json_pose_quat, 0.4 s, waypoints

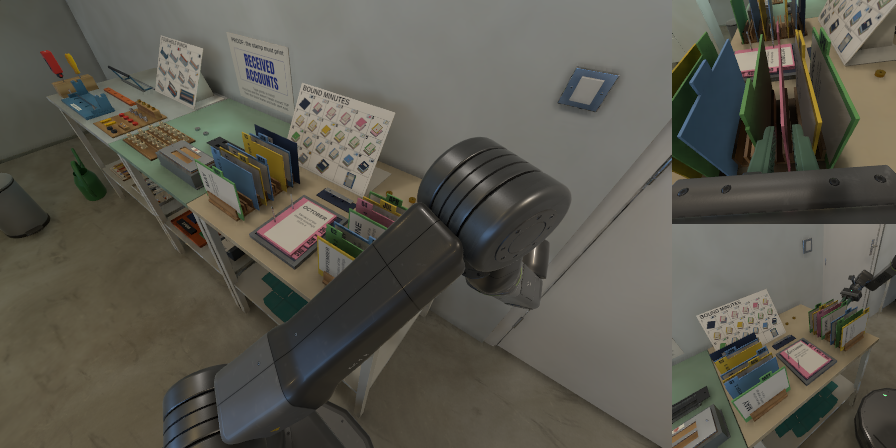R 79 -542 906, 86 11 -50, 11 -99 -4, 18. Base. Head -44 45. Camera -113 -60 1462, 51 -49 -71, -70 -72 0
{"arm": {"position": [0.079, -0.542, 0.906], "rotation": [0.044, -0.865, -0.040, -0.498], "gripper": 0.018}, "base": [0.000, 0.000, 0.000], "head": [-0.773, 0.787]}

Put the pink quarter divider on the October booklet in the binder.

{"arm": {"position": [0.093, -0.540, 0.898], "rotation": [0.043, -0.866, -0.039, -0.497], "gripper": 0.000}}
